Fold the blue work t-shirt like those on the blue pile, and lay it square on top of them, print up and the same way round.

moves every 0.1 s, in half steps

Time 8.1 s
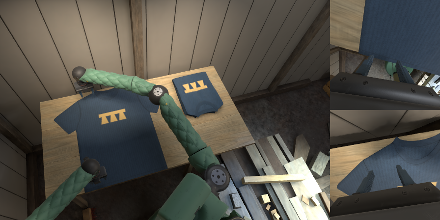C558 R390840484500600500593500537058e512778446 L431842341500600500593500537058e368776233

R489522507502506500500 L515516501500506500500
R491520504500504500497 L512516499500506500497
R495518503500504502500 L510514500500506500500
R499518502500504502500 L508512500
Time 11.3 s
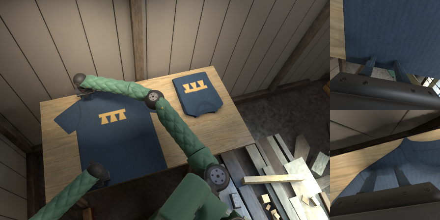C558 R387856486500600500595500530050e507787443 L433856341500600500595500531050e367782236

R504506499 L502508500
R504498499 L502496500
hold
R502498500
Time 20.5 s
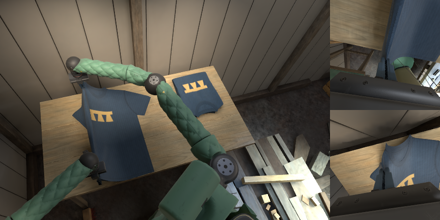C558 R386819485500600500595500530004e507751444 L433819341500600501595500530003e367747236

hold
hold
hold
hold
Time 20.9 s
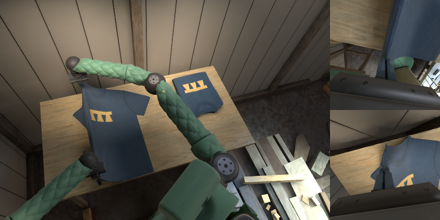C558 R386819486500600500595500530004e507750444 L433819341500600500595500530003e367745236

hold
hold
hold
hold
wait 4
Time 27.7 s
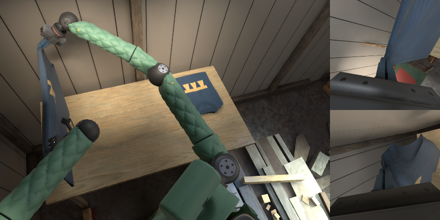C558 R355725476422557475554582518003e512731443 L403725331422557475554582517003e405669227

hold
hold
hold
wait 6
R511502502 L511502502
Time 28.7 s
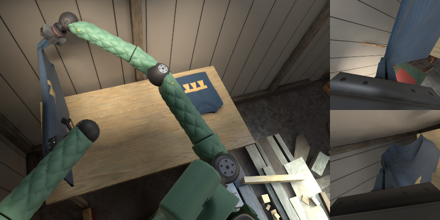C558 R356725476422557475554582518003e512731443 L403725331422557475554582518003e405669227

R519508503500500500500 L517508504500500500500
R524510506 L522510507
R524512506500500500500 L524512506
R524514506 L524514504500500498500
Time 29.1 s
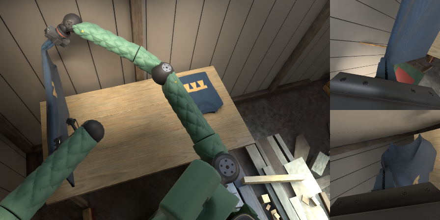C558 R360729477422558475555582518003e516732446 L407729332422557475555582517003e405668230

R524514504501500498500e500510502 L524516504
R526516506e501508504 L526516506501498498500
R528516505 L529518507
R531520507500500500500 L529518507e500496535
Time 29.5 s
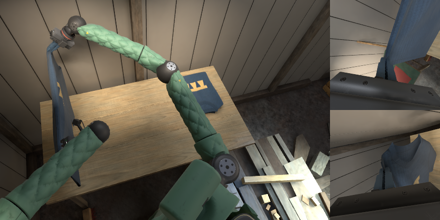C558 R365733478423559476556581518003e522734450 L412733334423559475556581518003e405668235

R531520509 L531520509500500498500e517478535
R533522508500500498500 L533522508e527470535
R535520510501500498500 L533522508501500498500e519480536
R535522508 L535524508e504494542
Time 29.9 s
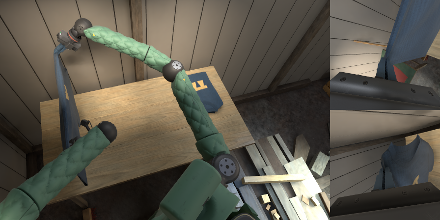C558 R371738481424560476557580519003e530736454 L417738336424560475557580518003e411662240

R533524508500500498500 L533526508501500498500e497500546
R533528508500500498500 L533530508e496502550
R535530508501500498500 L535530508501500498500e496502550
R537530507501500498500 L537530509e498502552
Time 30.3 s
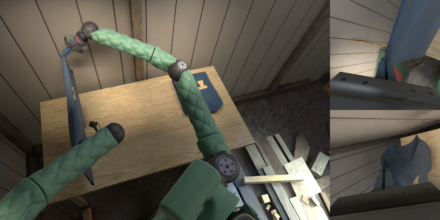C558 R378746483425562476559579519003e537739458 L425746338425561476558579519003e412660248

R539528509 L539530509500500498500e497502554
R539530509501500498500 L539532509499500496500e497506556
R539532509 L539534509501500496500e497506556
R539534509501500498500 L539536509
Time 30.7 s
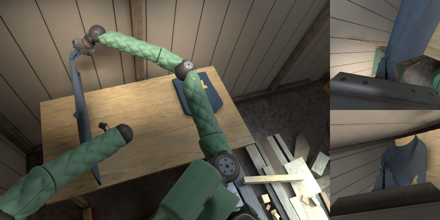C558 R386753485426563477560578520003e546743462 L433752341426563476560578519003e414660258

R540534511 L539536509501500498500
R540536511499500496500 L541536508
R539536509501500496500 L539536509501498496500
R541534508 L539538509
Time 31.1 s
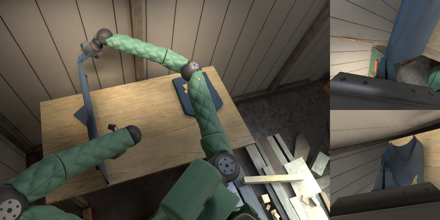C558 R396762489428565477562576520003e555747465 L443762344428565476562576520003e415660270

R541536508501500498500 L541540508501500498500
R542538510 L542538510501500498500e507514564
R541538508501500498500 L542538510501500496500e509516564
R544538510501500496500 L544542510501500496500e508518568
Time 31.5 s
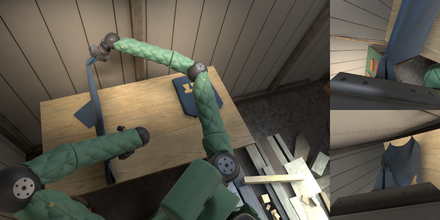C558 R405772492429567478564574520003e564751467 L452771347429567477563575520003e419662283

R543538508 L544542510501500496500
R542540510501500498500 L542540510501500496500
R542540510501500498500 L542542510
R544540510501500496500 L544542510501500498500
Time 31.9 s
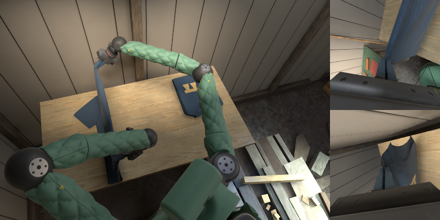C558 R414781495431569478565573521003e572755468 L461781350430568477565573521003e422665298

R546542511e521516503 L544542510503500495500
R544542510501500498500e519518502 L544542510e514528565
R544538510501500498500 L543542508501500498500e515526570
R544540510501500496500 L544542512501500496500e518530572
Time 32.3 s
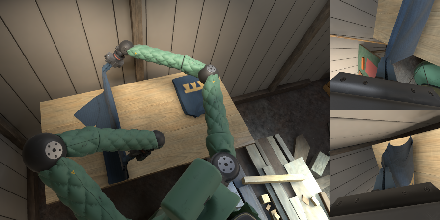C558 R423790497432570478567571521003e581758469 L470790353432570478566572522003e427669311

R544542512501500496500 L544544512
R541542508 L542544510501500496500
R544542510501500498500 L542542510
R542538510503500495500 L542540510501500498500
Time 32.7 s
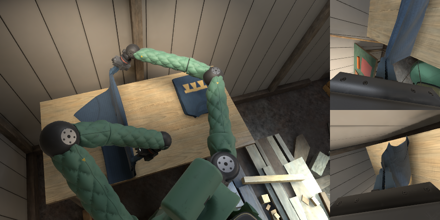C558 R434801501434572479569569522003e589762469 L480801356434572478568570522003e433675325

R544538510 L544540510501500496500
R542538510501500498500 L543540508503500495500e499558556
R542538510501500498500 L542540510e499560556
R539538509501500496500 L540540511501500496500e514548550
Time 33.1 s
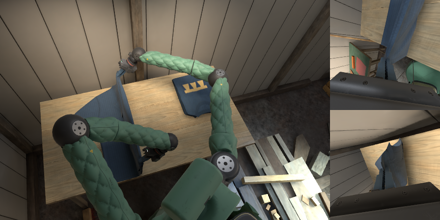C558 R443811504436574480570568522003e596766469 L489810359435574479570568523003e436685337

R539538509501500496500 L541538508501500496500
R542536510 L541538508
R541534508501500498500 L539538509501500498500
R539534509501500496500 L539536509501500496500
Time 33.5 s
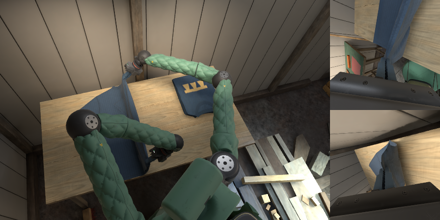C558 R452820506437575480572566523003e602769468 L498819362437575480571566523003e443692346

R537534509501500496500e510512498 L539536509503500495500
R535532510e510512498 L535534510
R537530509501500498500 L535534508501500496500
R537532509503500495500 L537532509e502558534
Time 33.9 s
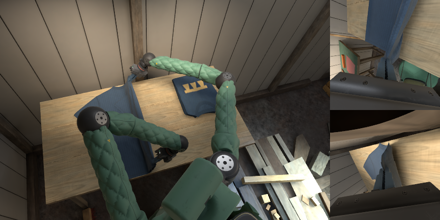C558 R460828509439577480573564523003e608770467 L506827365439577480573564524003e448699354

R535530508 L537530507501500496500e498564533
R533528508501500496500 L535530508e494570532
R535526508 L533528508501500498500e487578530
R532528506501500498500 L532528506501500498500e496566528
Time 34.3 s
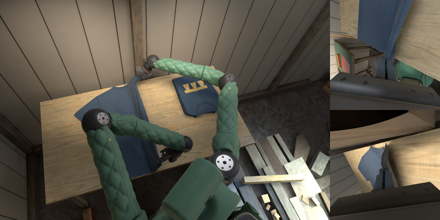C558 R468835512441578481575562524003e612772466 L514835367441578480574562524003e448714361

R532526506501500498500 L532528506501500498500e511552526
R532522506501500496500 L531526507501500498500e506558523
R531522507 L530526505501500498500e491572521
R526522506501500498500 L528524505501500498500e494560518
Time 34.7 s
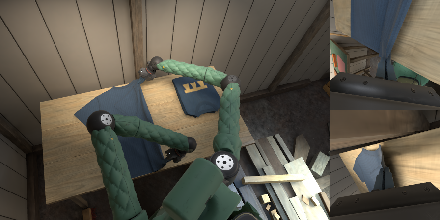C558 R474840513442579481576561524003e616774465 L520840369442579481575561524003e449726366

R526520506501500498500 L526522506501500498500
R528518505 L526520506501500498500
R528518505501500498500 L526520506501500498500e501554514
R524516506 L526518504501500498500e486572512
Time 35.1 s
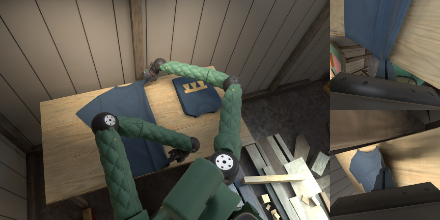C558 R480846515443580482577559525003e619775464 L527846371443580481576560525003e451734370

R522516505501500498500 L522518505501500496500e496556509
R519514503 L520516505e506534509
R521512503501502498500 L521514503501502498500e513524509
R519510503 L521512501
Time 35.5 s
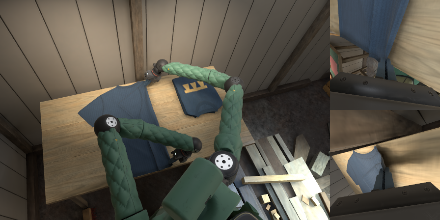C558 R485850517444581483578558524003e622776463 L531850373444581482577558524003e452743372

R517508502501500498500 L519510502501500498500
R517508502 L517510502e503530505
R513508501 L513508503501500498500e495538503
R508504500500500498500 L506504501e494528501
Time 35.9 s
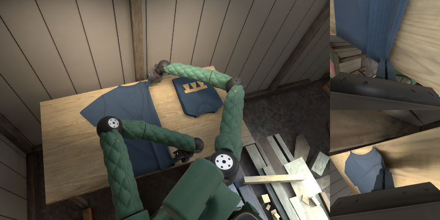C558 R488853518445582483578558525003e623776463 L534852374445582482578557525003e454748373

L501500498
hold
hold
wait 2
R499494496 L499498496
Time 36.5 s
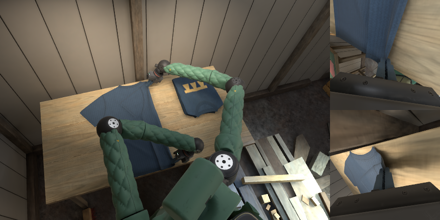C558 R488853518445582482578557525003e623776463 L534852374445582483578557525003e454749373

R499492494 L497498495
L497498497
R501494498
hold
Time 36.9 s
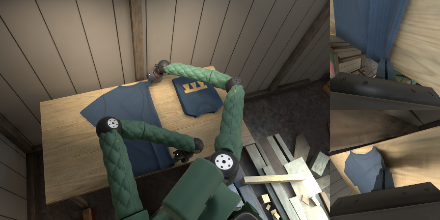C558 R488852518445582482578557525003e624776463 L534852373445582483578557525003e453749373

hold
hold
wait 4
R499496496500500500512 L499498496500500500513
hold
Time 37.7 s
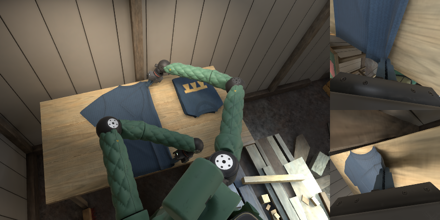C558 R488852518445582482578558524006e624776463 L534852373445582483578557525003e453749373

hold
hold
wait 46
R501494498500500500506 L501496498500500500506
hold
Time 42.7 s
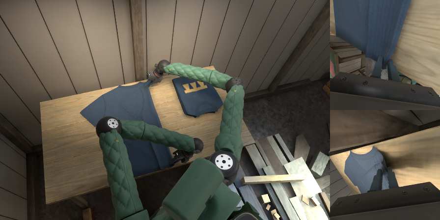C558 R488852518445582482578557524015e624776463 L534852373445582482578557525016e453749373

hold
L500498498
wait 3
L501498498500500500503
R500496498502500500503
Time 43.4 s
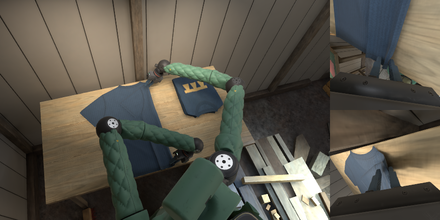C558 R488852518445582482578557524021e624776463 L534852373445582482578557525022e453749373

R501494498 L501496498
R503490497500500500500 L503492497
R506486499 L506488499502500500503
R508484500 L508486500
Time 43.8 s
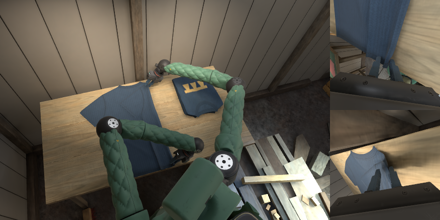C558 R489851518445582482578557525024e624776463 L535851374446582483578557525025e453748373

R508482500 L510484500
R511480502 L511482502
R513478501 L511478502
R515474501 L513476503
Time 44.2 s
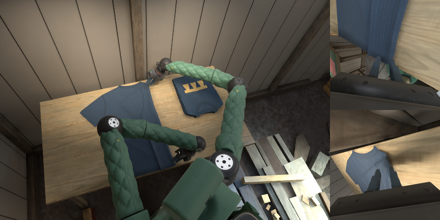C558 R491848519445582482578557525024e627775462 L537848374446582483578557525025e455747373

R515472503 L517474502e505514503
R517472502 L517474502e499524502
R511478502 L511480502
R504488499
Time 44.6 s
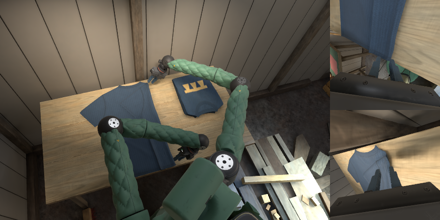C558 R494843520445582483578557525024e629773461 L540843375446582483578557525025e455748373

hold
hold
R499492494501500498503 L499492496500500500503
R495486495 L497488495501500498500
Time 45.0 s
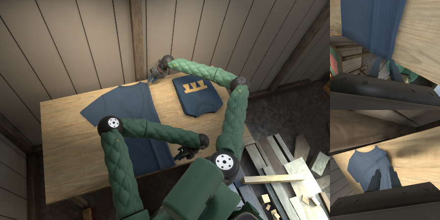C558 R494842520446583483579556525024e629773461 L540842375446582483578557525025e455748373

R492480494501500498500 L493484496501500496500
R489480490501500496500 L488482495501500496500
R483480488502500493500 L486482493503500495500
R480480486502500493500 L484480492502500493500
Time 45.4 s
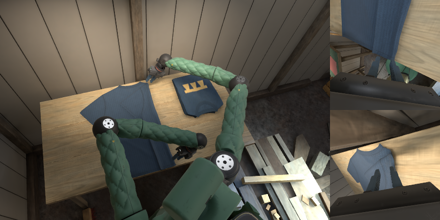C558 R491839518449585484581553525027e627771462 L537839375449585484581553526028e450746371

R476478485502500493500 L479480491502500493500
R471478482502500493503e466492510 L477482489502500493503
R465480476502500493500e460492512 L472482488502500493500
R458478471502500493500e454494513 L466480486502500493500
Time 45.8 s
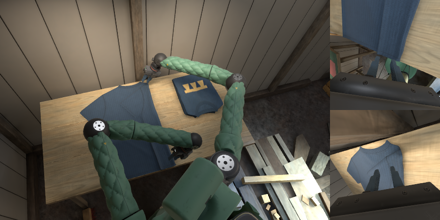C558 R485835515453587485583549526031e622769464 L532836373453587485583549527031e441744367

R451482467502500491500e449494512 L459482483502500491500
R444482464504500491500 L454484482502500491500
R437482460504500491500 L448484482502500491500
R434486456504500491500 L446488480502500491500
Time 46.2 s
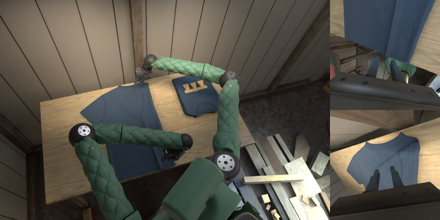C558 R471832506460591487586542527030e612766466 L521832369460591487587542527031e428742359

R429486454502500491500 L441488479504498491500
R424488451502500491500e415492515 L437490478504498491500
R419492448504500491500e408492510 L433492477502500491500
R417492446504500491503e403494509 L432494475502500491500
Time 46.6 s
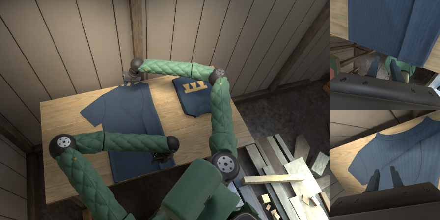C558 R456831497466593489589536528030e597764469 L508831365466593489589536529031e411742346

R414492445504500491500 L431494478504500491500
R414500445504500491500 L430500476504500491500
R412500443504500491500 L428500476504500491500
R412504441503500489500 L428504474502500491503
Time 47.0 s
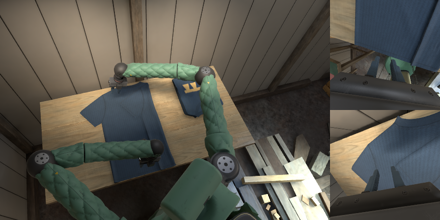C558 R435831484473596492592528529033e577762469 L491831360474596492592527529031e394742327

R414506445504500491500e386502489 L430508476502500491500
R414508445504500491500e387502482 L432510475504500491500
R422508449504500491500e388502478 L437510476504500491500
R424512449504500491500 L437514478502500491500
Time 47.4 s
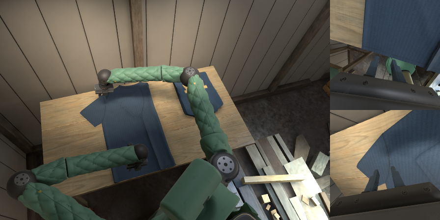C558 R418834474480598494593521530033e555760466 L478834356480598494593521530034e380745307

R429512454504500491500 L439512480502500491500e459518409
R436512458502500491503 L448514482504500491500e465514416
R441516461502500493500 L453516483504500493500e467524417
R448520465504500493500 L457518484502500493500e471528423
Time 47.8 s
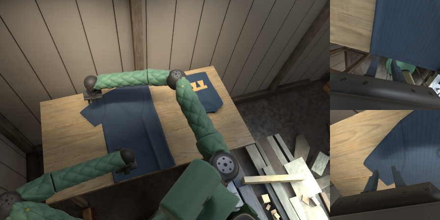C558 R402838464487599496594513530036e536760460 L464838352487599496594513530034e372748288

R454520470504500491500 L462520487502500493500e480524435
R458518473502500493500 L467520490502500493503
R465520476502500493500 L473520490502500493500
R473516482502500493500 L477518491502500493500
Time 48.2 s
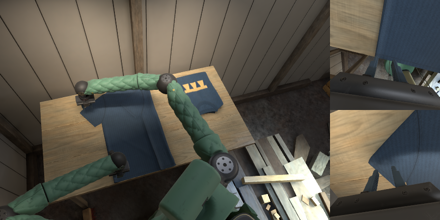C558 R393843458494600498595507530036e523762454 L456843349493600498595507530037e368753275

R478516485502500493500 L482520492502500493500
R485518487503500495500 L486520493502500493500
R489518490503500495500 L491518496501500496500
R492516494501500496500 L496514499501500496500
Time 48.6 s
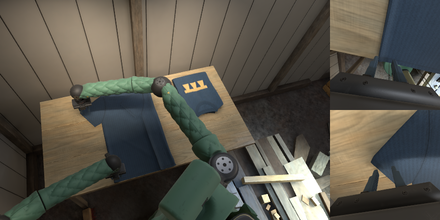C558 R389847456498600500595502530036e516764450 L453847348498600499595503530037e367757267

R496514499501500496500 L498512499501500496500
R500512498 L498512499501500498500
hold
R502498500
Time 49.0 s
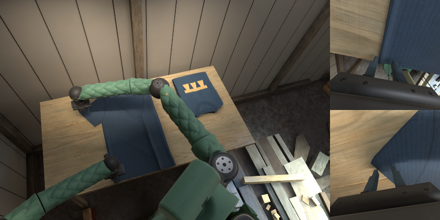C558 R388850456500600500595500530036e513766448 L452850348499600500595501530037e366759265

L504498501
hold
L502498500
hold
